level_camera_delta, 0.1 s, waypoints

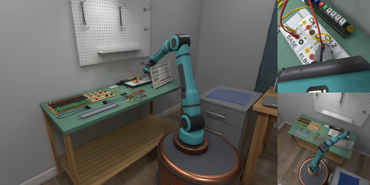R 19 446 1709, -59 79 -14, -24 0 97, 10. Base. Camera 1252, -1 34 94, 100 2 0

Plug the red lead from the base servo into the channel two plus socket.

R500500500500500499510 B501500500
